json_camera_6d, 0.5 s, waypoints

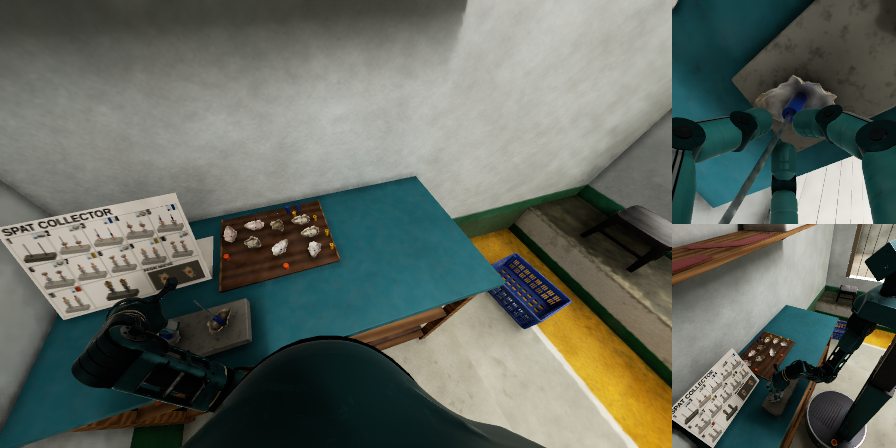R -436 258 543, -28 51 81, 55 78 -30, 18, tips 0 -18 152, 14 8 151, -16 9 152. Base. Camera 706, 0 -64 -77
{"arm": {"position": [-0.436, 0.258, 0.543], "rotation": [0.783, -0.366, 0.503, 0.554, 0.778, -0.296], "gripper": 0.018, "thumb": [0.000, -0.018, 0.152], "index": [0.014, 0.008, 0.151], "middle": [-0.016, 0.009, 0.152]}, "base": [0.000, 0.000, 0.000]}

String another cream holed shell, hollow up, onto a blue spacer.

{"arm": {"position": [-0.436, 0.247, 0.530], "rotation": [0.783, -0.366, 0.503, 0.554, 0.778, -0.295], "gripper": 0.021, "thumb": [0.000, -0.019, 0.152], "index": [0.016, 0.009, 0.152], "middle": [-0.017, 0.010, 0.152]}, "base": [0.000, 0.000, 0.000]}
